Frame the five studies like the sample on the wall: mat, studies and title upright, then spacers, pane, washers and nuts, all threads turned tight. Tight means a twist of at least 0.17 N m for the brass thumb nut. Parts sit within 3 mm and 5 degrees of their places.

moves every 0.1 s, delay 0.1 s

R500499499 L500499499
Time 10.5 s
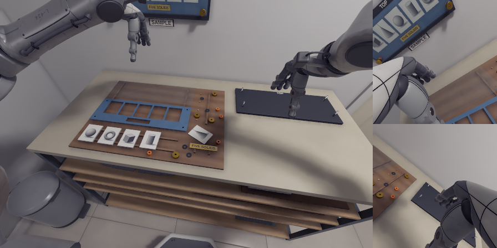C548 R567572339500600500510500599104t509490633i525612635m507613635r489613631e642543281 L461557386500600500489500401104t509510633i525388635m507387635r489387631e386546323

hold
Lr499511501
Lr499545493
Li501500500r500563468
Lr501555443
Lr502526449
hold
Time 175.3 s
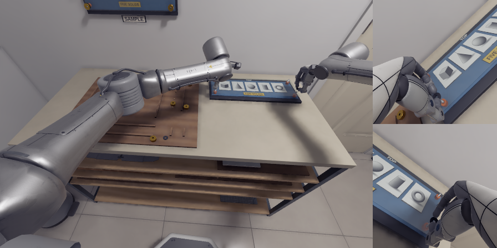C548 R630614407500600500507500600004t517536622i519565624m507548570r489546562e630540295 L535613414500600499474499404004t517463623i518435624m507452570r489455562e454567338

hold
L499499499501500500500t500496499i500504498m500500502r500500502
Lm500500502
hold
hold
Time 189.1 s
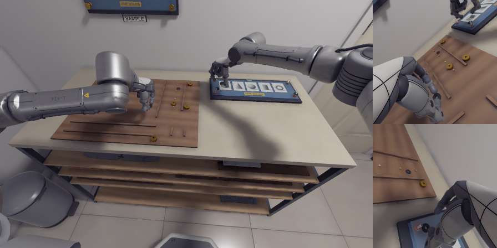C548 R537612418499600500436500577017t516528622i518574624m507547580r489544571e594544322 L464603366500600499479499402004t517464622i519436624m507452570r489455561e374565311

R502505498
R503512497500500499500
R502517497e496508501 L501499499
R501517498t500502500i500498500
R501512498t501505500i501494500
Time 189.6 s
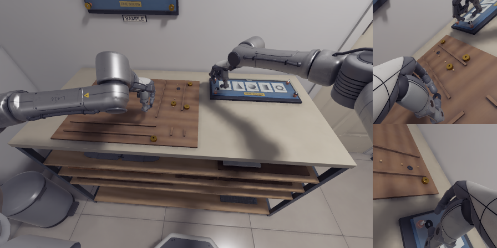C548 R538616417500600500436500577017t516528622i518574624m507547580r489544571e594546322 L464603366500600499479499402004t517464622i519436624m507452570r489455561e374565311

R500507498t501508500i501491500
R500502499i500494500
Rt501505500i501494500
Rt500502500i500499500
Rt500503499i501496498m500500499r500500499
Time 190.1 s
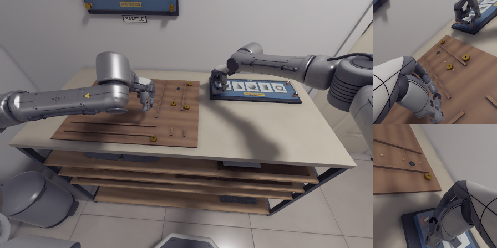C548 R538620418500600500436500577005t517536622i518566624m507547580r489544571e593548323 L464603366500600499479499402004t517464622i519436624m507452570r489455561e374565311

Rt500505498i500495497m500500496r500500497
hold
R500499498i501495498m500500497r500500497
Rt500504499i500496499m500500497r500500497
Rt500503499m500500497r500500497
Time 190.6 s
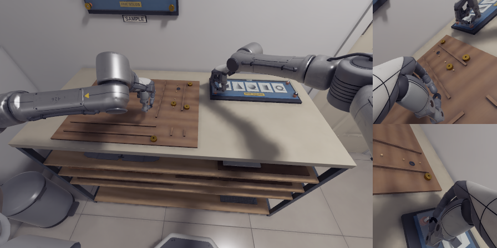C548 R538621418500600500436500577004t517536622i518565624m507547576r489544568e593548322 L464603366500600499479499402004t517464622i519436624m507452570r489455561e374565311

R501494498r500501498
R501487498
R500477499
R500472499
R501475498
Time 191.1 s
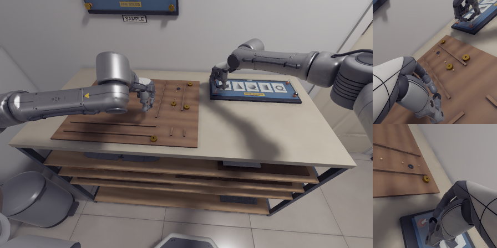C548 R538616417500600500436500577004t517536622i518565624m507547573r489545565e594546322 L464603366500600499479499402004t517464622i519436624m507452570r489455561e374565311

R501482498
hold
R500497499
hold
hold
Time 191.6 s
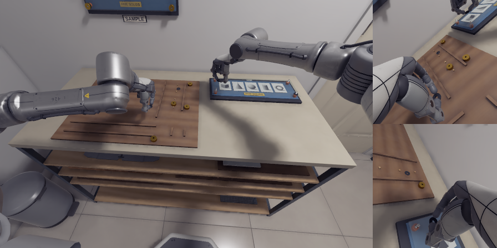C548 R538608418500600500436500577004t517536622i518565624m507547573r489545565e595542322 L464603366500600499479499402004t517464622i519436624m507452570r489455561e374565311

hold
B505494500
B515483501
B525470502
B532462502
B536457501
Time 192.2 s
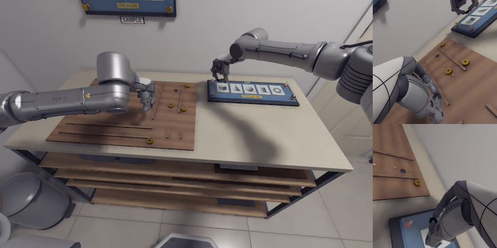C548 R539608418501600500436500577004t517536622i518565624m507547573r489545565e597542323 L465603367501600500479500402004t517464622i519436624m507452570r489455561e377565313

B537456501
B534460502
B528468502
B519478501
B509489500
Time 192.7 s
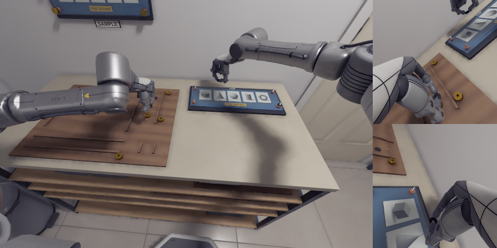C548 R537609417500600500436500577004t517536622i518565624m507547573r489545565e594542321 L463603366500600499479499402004t517464622i519436624m507452570r489455561e373565310

hold
hold
hold
hold
R502501500
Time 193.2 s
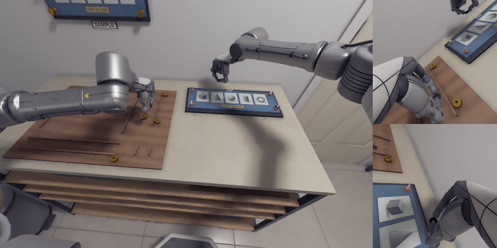C548 R538608418500600500436500577004t517536622i518565624m507547573r489545565e596542322 L464603366500600500479500402004t517464622i519436624m507452570r489455561e375565311

hold
hold
hold
hold
hold
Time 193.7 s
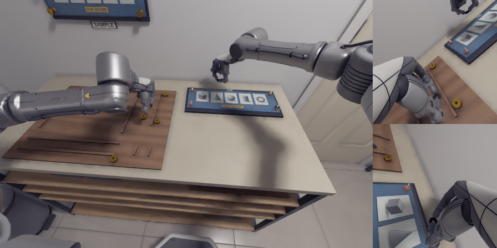C548 R538608418500600500436500577004t517536622i518565624m507547573r489545565e595542322 L464603366500600499479499402004t517464622i519436624m507452570r489455561e375565311

R509499497500503500500 L507500503
R520499496500507500500 L515501508500499500500
R536499495500512500500 L528502515500497500500
R548500494500516500500 L539503522501496500500
R555499493500518501500e529494484 L545504526501496501500
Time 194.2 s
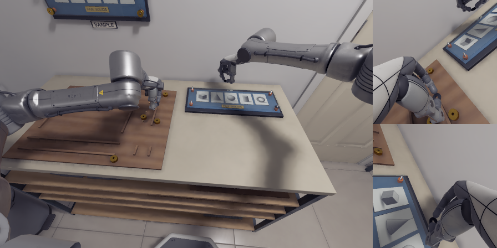C548 R549608416501600500446501584004t517536622i518565624m507547573r489545565e601541319 L472604371501600499482499402004t517464622i519436624m507452570r489455561e381567316

R557500492500519501500e528493482 L546504527501496501500
R557499492500519500500t500504499i501496498e525495483 L546504527501496500500t502495499i500505497
R556499492500519499500t500504499r500500499e523499483 L545505527501496500500
R555498493500519500500t500503499e520500485 L543507526501496500500
R555500493500519500500t500503499e517500486 L539511523502497500500
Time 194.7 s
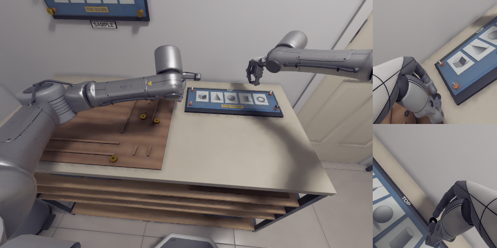C548 R578608413500600500479500598004t517536622i519565624m507547573r489545565e616537309 L495607386499600499489499401004t517464623i519436624m507452570r489455561e406571331

R554503493500519499500t500503499i500497499r500500501 L526514515502498499500t502495498
R549506493500518499500t500503499 L513513507t502494498
R533509495500512500500 L503509502t502494498
R517512497500506499500 Lt502495499
R505509498500502499500 Lt502495499
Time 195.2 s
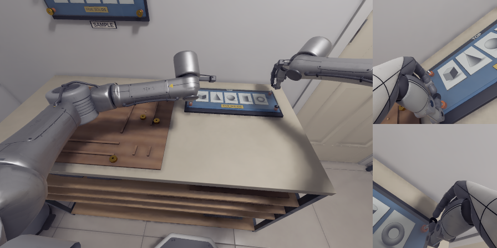C548 R602612411499600500507500600004t517536622i518565624m507547573r489545565e625538302 L505613392500600500492500400004t517464623i519436624m507452570r489455561e419574335

Lt502495498
Lt502495498
hold
hold
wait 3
R497498500 L498499499
